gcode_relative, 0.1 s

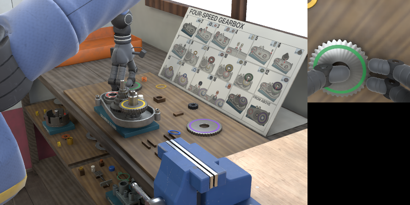R 765 74 19, 1 0 -100, -97 -26 -1, 25, tips 0 -25 160, 15 23 161, -15 23 161. Base. Camera -299 -922 597, 71 58 -40, 62 -78 -2

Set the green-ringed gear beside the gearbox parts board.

G91 G1 X0.0 Y0.0 Z0.0 A0.0 B0.0 C0.0 S9.5
M100 (thumb) 0.0 9.5 -6.0
M100 (index) 0.0 -7.5 -3.9
M100 (middle) 0.0 -8.0 -3.9
